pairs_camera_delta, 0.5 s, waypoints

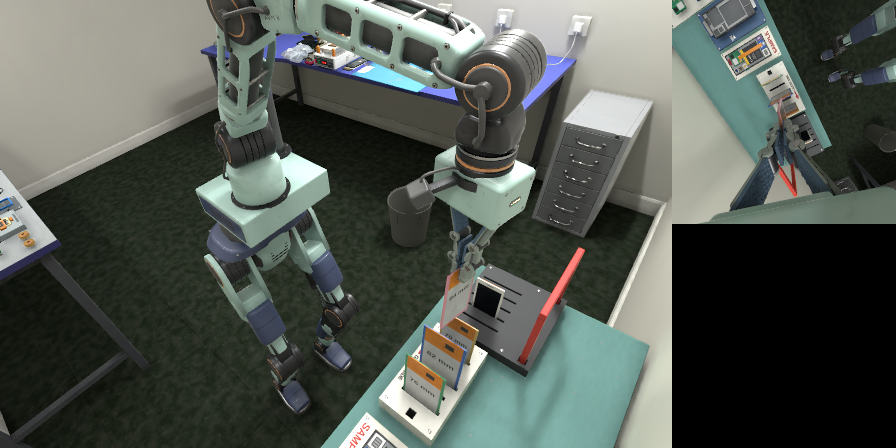R 186 62 552, 10 73 67, -57 -51 64, 1. Base. Camera 746, -10 -73 -67

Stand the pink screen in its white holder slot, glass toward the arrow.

position x=-24 y=+21 z=-18 rotation rx=+6.0 ry=+42.6 rz=+39.1 grip=-1
